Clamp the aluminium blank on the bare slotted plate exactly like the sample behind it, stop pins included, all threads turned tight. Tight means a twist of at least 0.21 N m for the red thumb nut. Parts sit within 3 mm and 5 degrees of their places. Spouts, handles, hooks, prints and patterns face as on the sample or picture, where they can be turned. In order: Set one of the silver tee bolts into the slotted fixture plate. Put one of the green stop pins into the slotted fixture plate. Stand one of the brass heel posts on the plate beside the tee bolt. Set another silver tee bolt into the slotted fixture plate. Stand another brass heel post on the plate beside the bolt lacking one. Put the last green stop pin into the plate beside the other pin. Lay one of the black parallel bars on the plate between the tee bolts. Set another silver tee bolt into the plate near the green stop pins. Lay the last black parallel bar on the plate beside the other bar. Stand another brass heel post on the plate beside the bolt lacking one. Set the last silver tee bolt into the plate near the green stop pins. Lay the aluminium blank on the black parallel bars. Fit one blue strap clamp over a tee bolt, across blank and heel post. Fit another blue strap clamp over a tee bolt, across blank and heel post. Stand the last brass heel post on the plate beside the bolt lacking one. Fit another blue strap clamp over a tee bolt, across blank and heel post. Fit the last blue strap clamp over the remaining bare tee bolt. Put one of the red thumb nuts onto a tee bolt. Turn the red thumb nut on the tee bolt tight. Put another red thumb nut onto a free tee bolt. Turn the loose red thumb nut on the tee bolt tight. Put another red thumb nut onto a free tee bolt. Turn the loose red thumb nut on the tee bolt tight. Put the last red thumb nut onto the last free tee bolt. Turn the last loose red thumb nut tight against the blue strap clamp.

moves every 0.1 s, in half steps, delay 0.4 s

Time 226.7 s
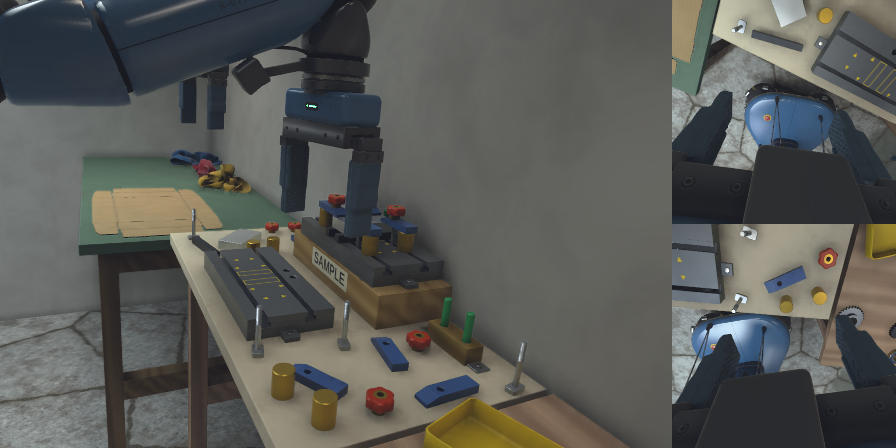C515 R498531374500600500568500426094e430495339 L438518474500600500568500426094e374485433

hold
R492500501 L491500495503500495500
R482500501500502500500 L480502489507502489500
R464502501502504498500 L456506476510502484500
R442504502502506498500 L428508462512502484500
R424504503502508498500 L408510450510504486500
R414504504502510498500 L402510447509504491500
R408506505502510498500 L399512446505504495500
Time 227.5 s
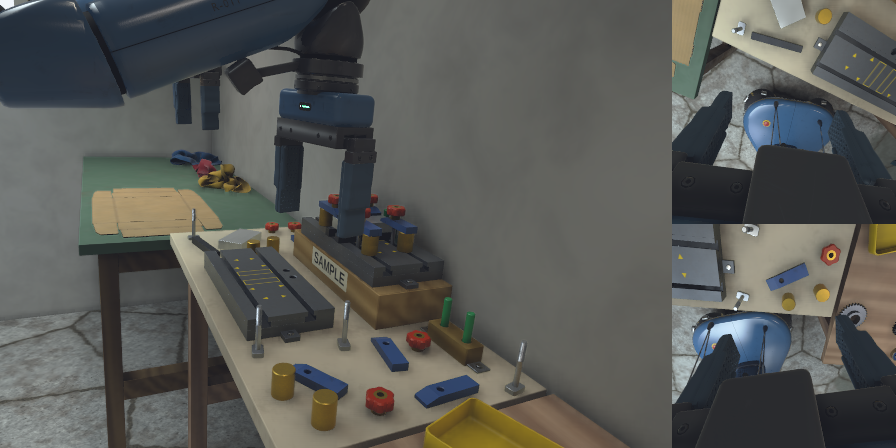C515 R496532375500600500567500425094e429496338 L436519472506600503567499426094e371487430

R408508505502510500500 L399512444502504500500
R412508504500510502500 L399514444500504502500
R418508504499508504500 L399514444499506504500
R428506502499506504500 L408512448
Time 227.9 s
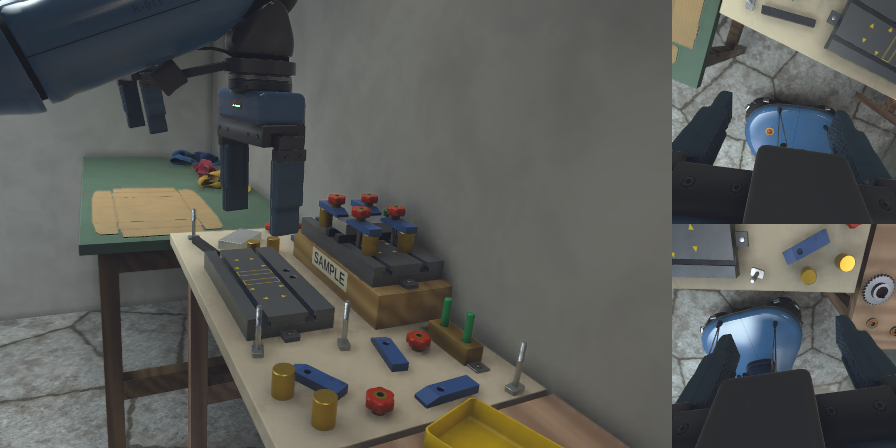C515 R478533375503600501562499421094e416499333 L415521461515598511565498424094e350497417

R442504502499506504500 L423510458499502504500
R460502502 L445508469
R476502501500502502500 L467504480500502502500
R488502502500502502500 L482502490500502500500
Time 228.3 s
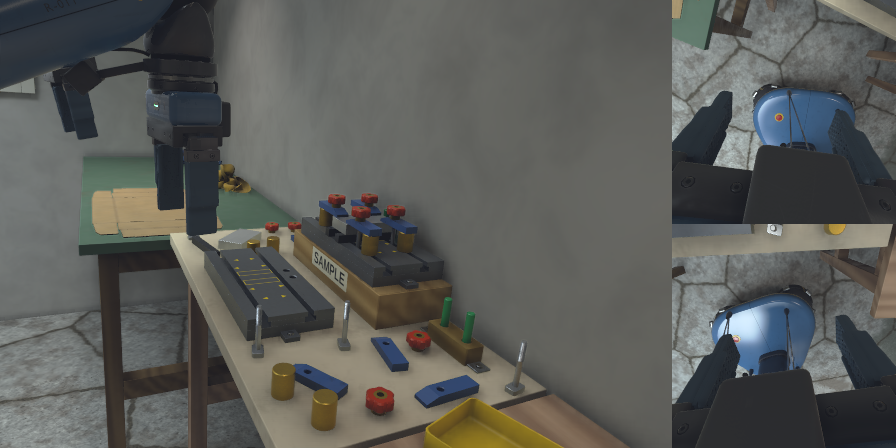C515 R461534376502600501557500418094e403500324 L396523450515598511562499422094e328500402

R496502501
L500500500500500500500
hold
L500500500
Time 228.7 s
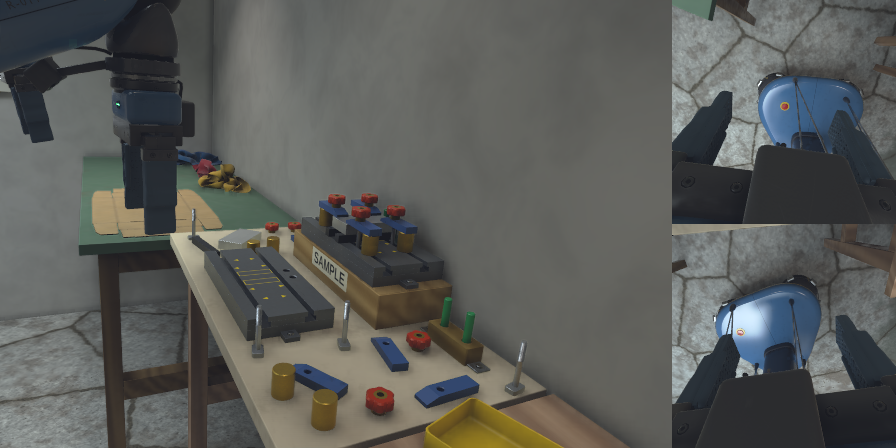C515 R451535376500600500554500416094e399499320 L383525442514598510561500421094e315497393

B502500499
B507502495
B514503489
B521505484
B527506480
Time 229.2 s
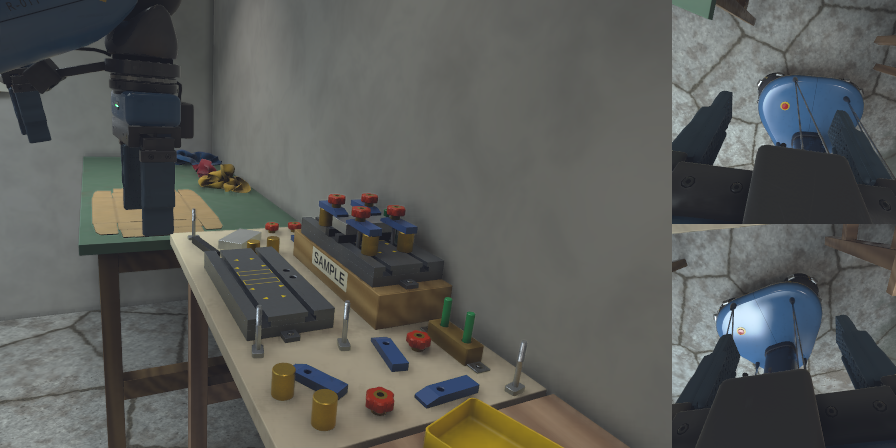C515 R451535376500600500554500416094e399499319 L382525442514598510561500421094e314497392

B532507476
B536507473
B538508470
B539508469
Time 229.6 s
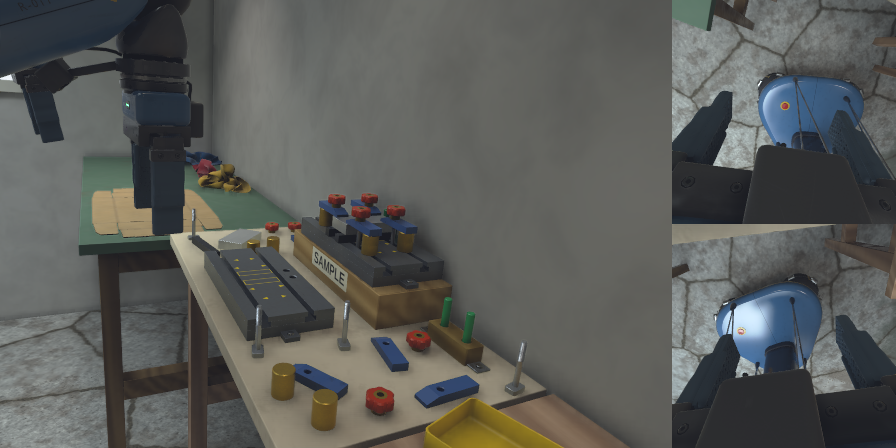C515 R454535377500600501551501414094e401499323 L388525445514598510558500419094e319497398

B540508469
B539508471
B537507472
B534507474
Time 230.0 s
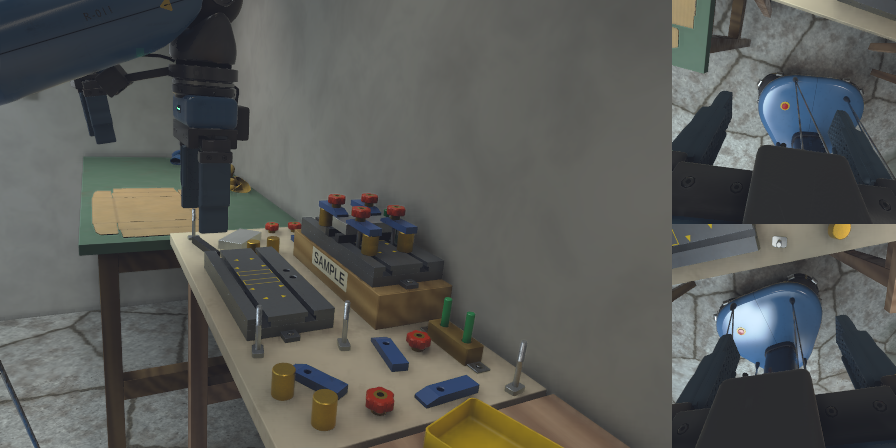C515 R464535382500600500545500411094e408499332 L403525454515598509553500415094e332497414

B529506477
R498498498 B523505482
B517504487
B511503492
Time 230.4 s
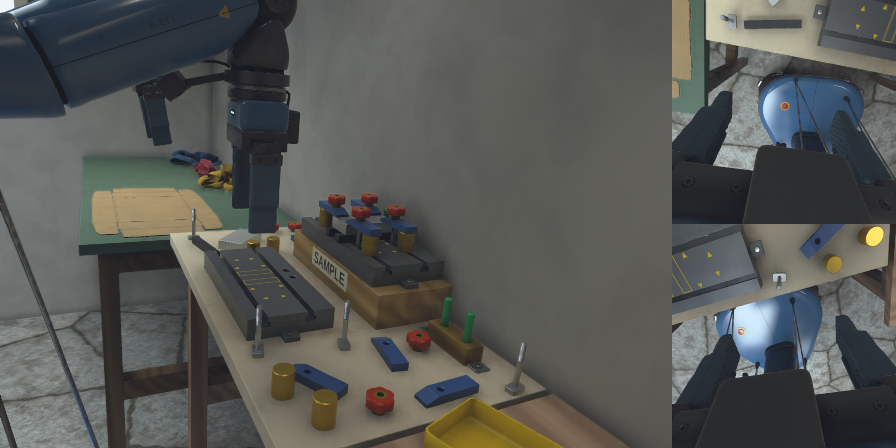C515 R479535386500600500535500407094e417499341 L425525465516599507543500410094e348497429

hold
hold
hold
hold
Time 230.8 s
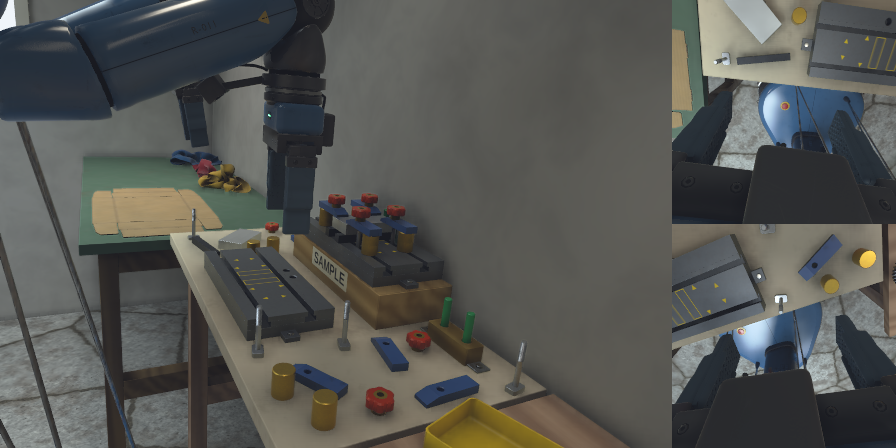C515 R488535388500600500530500405094e423499346 L439525469516599506538500408094e359497439

hold
hold
hold
R500510500e500510500 L500510500e500510500
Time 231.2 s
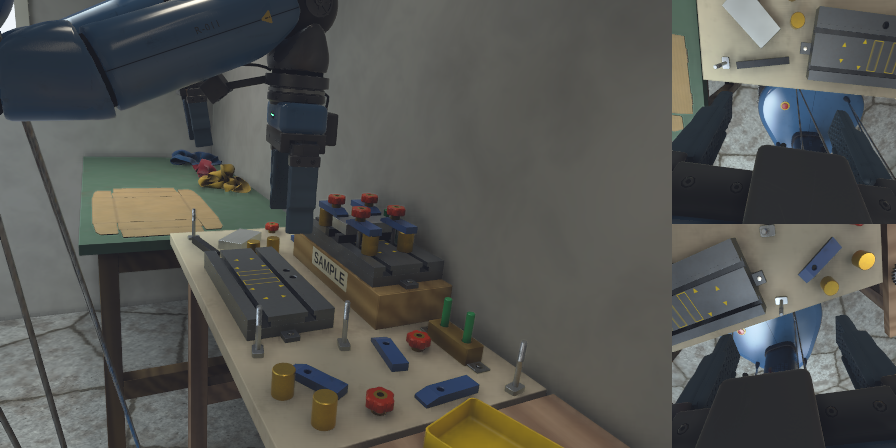C515 R488535388500600500529500404094e423499347 L439525469516598506538500407094e360497439

R498526498e500526500 L498526498e500526500
R498540498e500538500 L498540498e498538500
R500548500e498542498 L500548500e498540498
R502548502e498540498 L502548502e498540498
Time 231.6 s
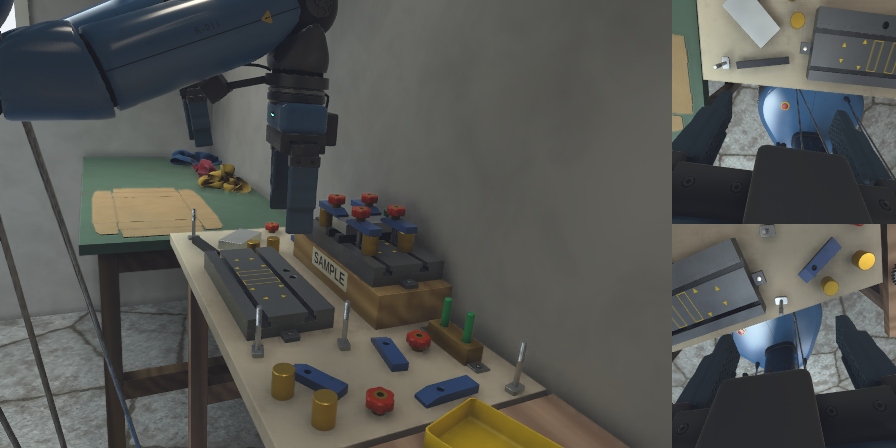C515 R488535388500600500529500404094e423499347 L439525470516599506538500407094e360497440

R500542500e500540500 L500542500e500540500
R500534500e502542502 L500534500e502542502
R500522500e504536501 L500522500e506538501
hold
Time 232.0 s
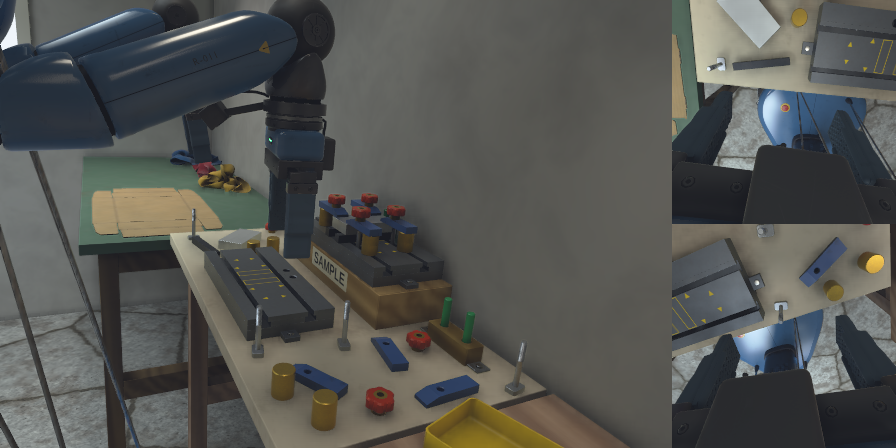C515 R488544388500600500529500404094e423506347 L439533469516598506538500407094e360504439

hold
hold
hold
hold
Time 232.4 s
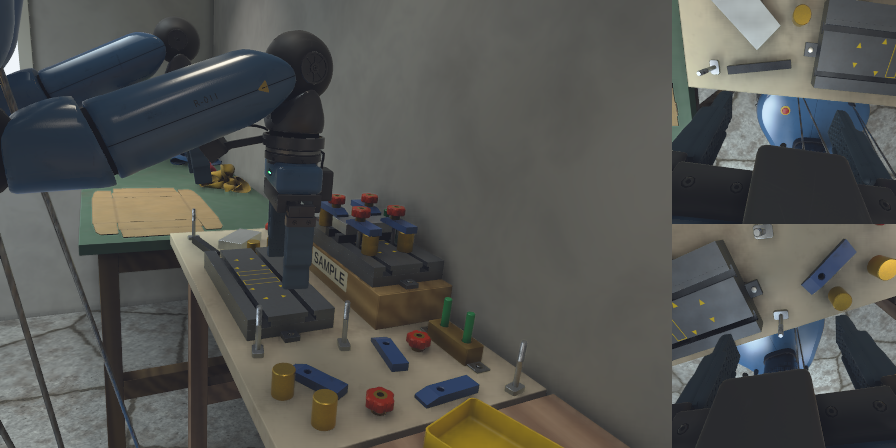C515 R488551388500600500529500404094e423515347 L439541470516598506538500407094e360513439

R515500504500498500500 L494500513498494500500
R534500511500498500460 L488500530498486502460
R561500520500496500460 L480500557496476503460
R587500528500492500460 L473502581496468503460
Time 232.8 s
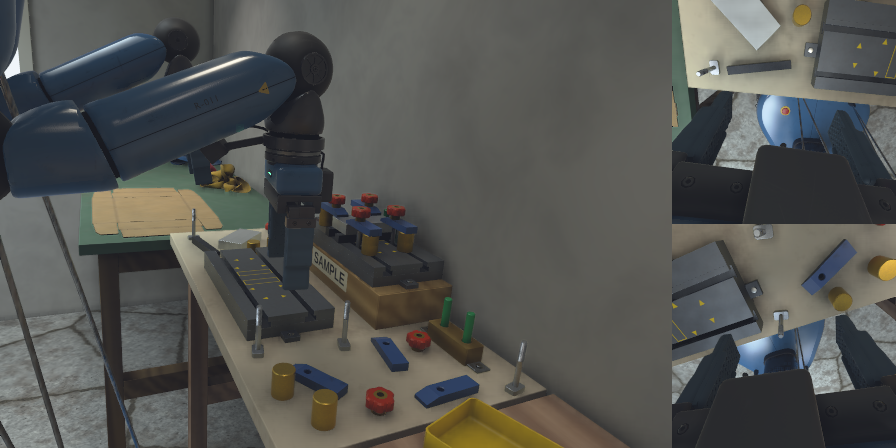C515 R488551388500600500529500404094e423516347 L439541470516598506538500407094e360513440

R602500532500490500500 L469510591499462504500
R608500533500492498460 L468520589501462506460
R608498533500492498460 L473540566497472510460
R606498533500490500468 L481556539492482513469
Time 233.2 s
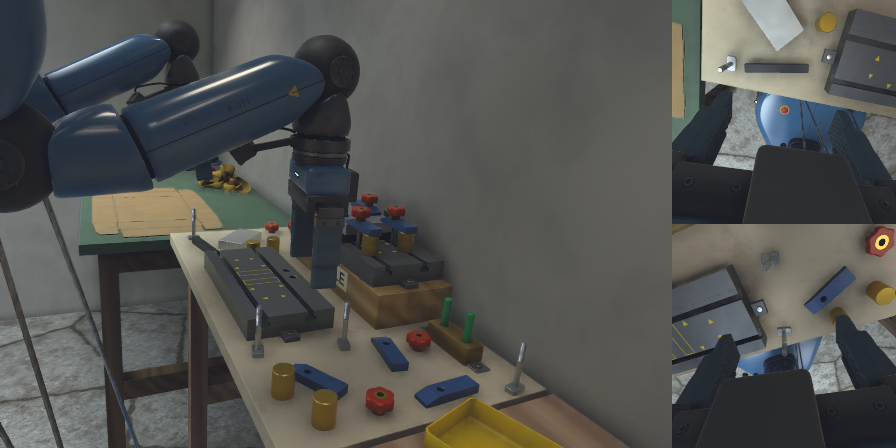C515 R495551390500600500531501405094e430516351 L436541476515599506547498412094e363514437

R606502533500490500500 L488560518492490513500
R600508532500492498500 L495556505492496511500
R578524525500494498500 L498542498495500507500
R553538517500496498500 L498526498
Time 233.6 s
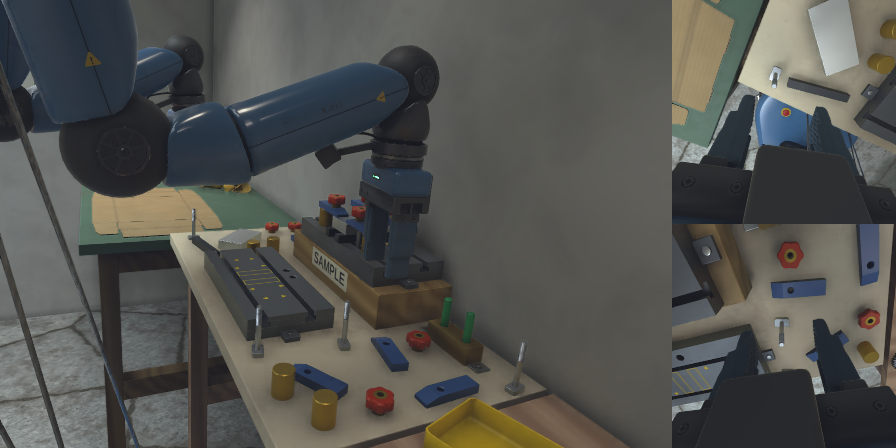C515 R519552398500600500538500407054e450513362 L430546494508599506568499427054e371515437

R525536509 L498512498500500500500
R506526501
R500514500
hold
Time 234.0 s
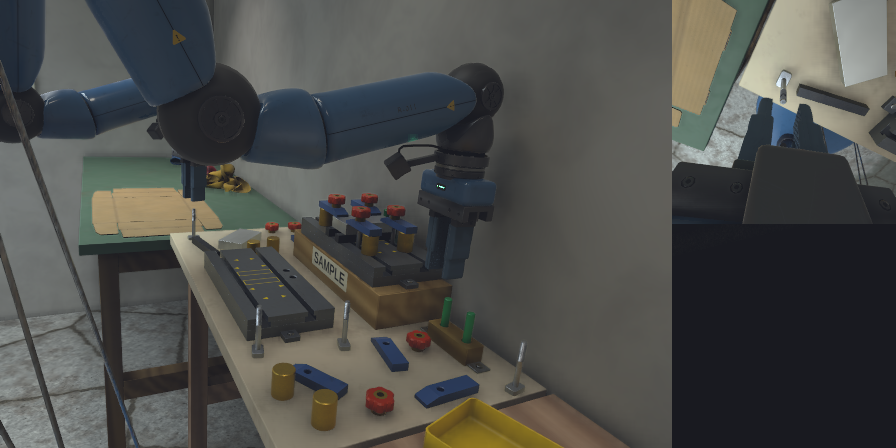C515 R540554405499600500544500410027e469505370 L428558497500600500571500430023e374515440

hold
hold
L500514502500504500500
L500530502498506500500
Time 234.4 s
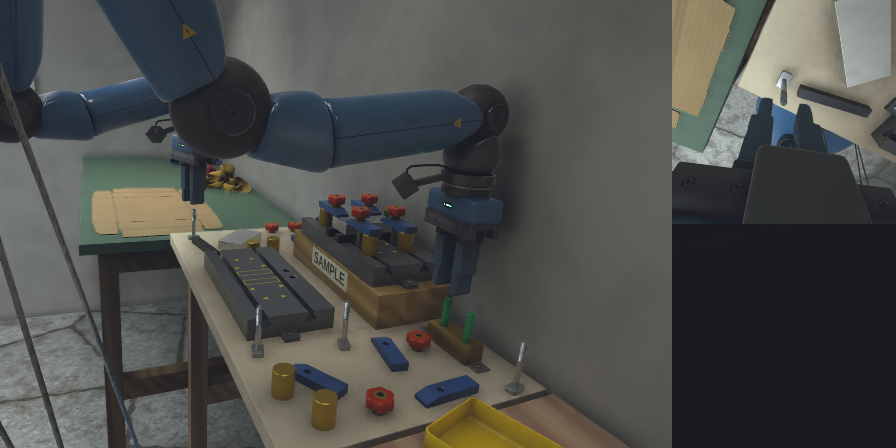C515 R543560406500600500544500410027e472504371 L428560496500600500571500430023e374515439

L500542502
L502548500500502500500
L500540498
L500524500502500500477
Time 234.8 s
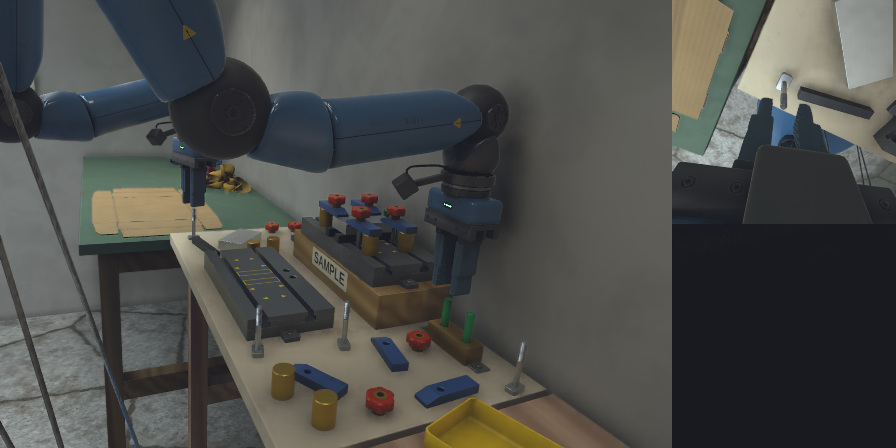C515 R543560406500600500544500410027e471504371 L428562497500600500570500428023e374515439

L500510500
L500502500500500500500
hold
hold
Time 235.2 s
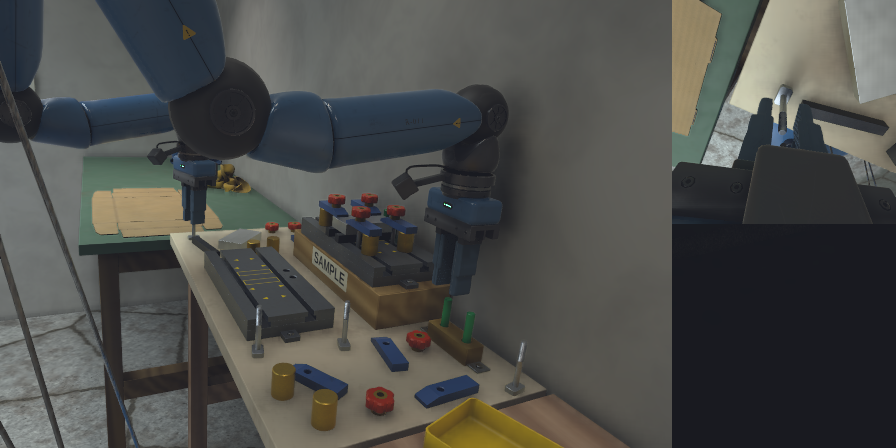C515 R543560406500600500544500410027e471504371 L428571497500600499569500428023e374515439

hold
L500496500
L501484496500506500500
L507470489500516500500
L518468469500542500500
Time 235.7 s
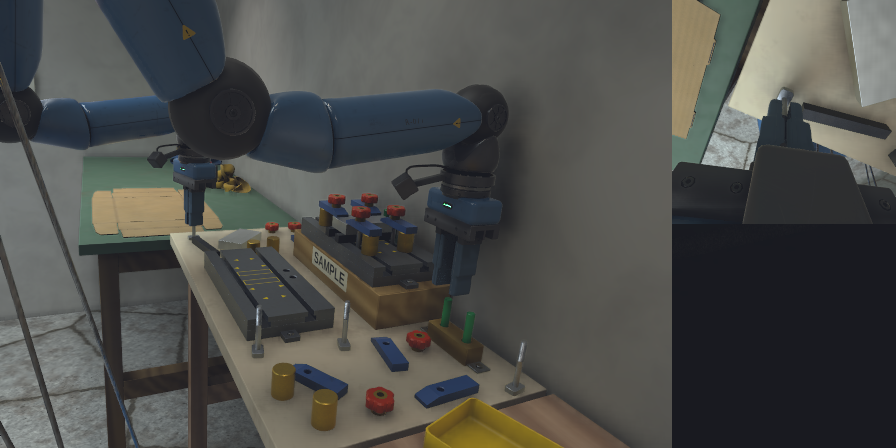C515 R543560406500600500544500410027e471504371 L429572497500600500569500428006e373515439

L527472452500566500500
L532482443498578500500
L536492438498584500500
L536498438498586500500
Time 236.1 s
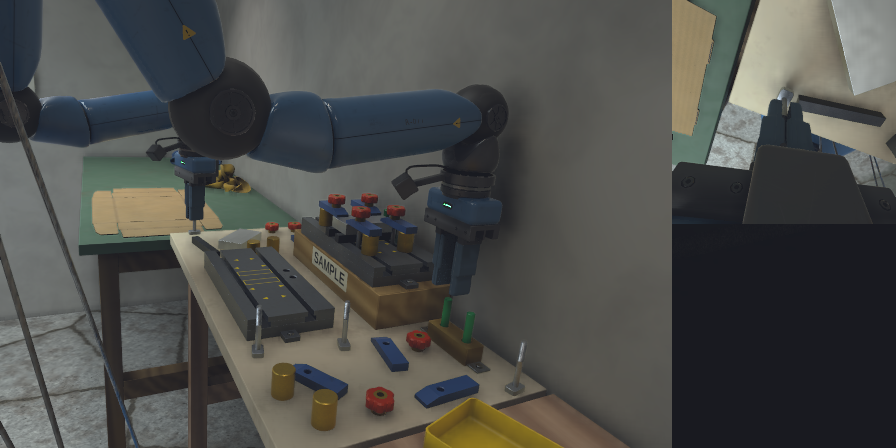C515 R543560406500600500544500410027e471504371 L430568495500600500561500421006e373515439

R500500500 L534500439498586498500
L536500438498584498500
L534502441500580498500
L529504447500572500500
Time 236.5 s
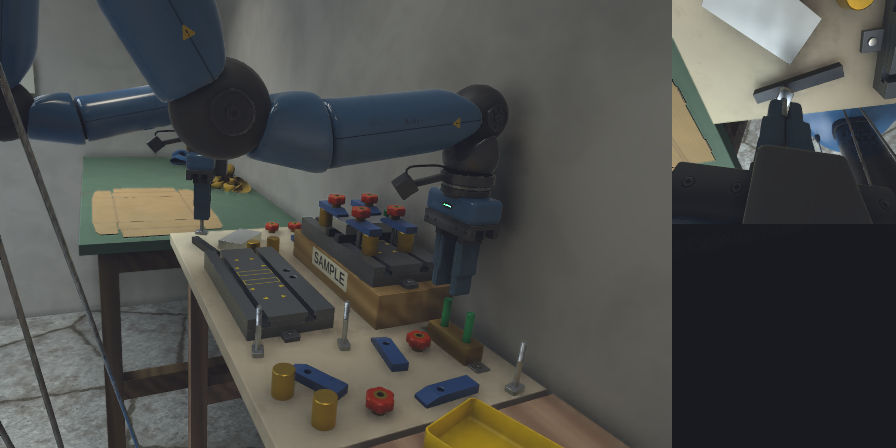C515 R543560406500600500544500410027e471504371 L437565482499600500505500400006e370515440

L524508458498558500500
L516512473498538500500
L510512484500522498500
L503508493
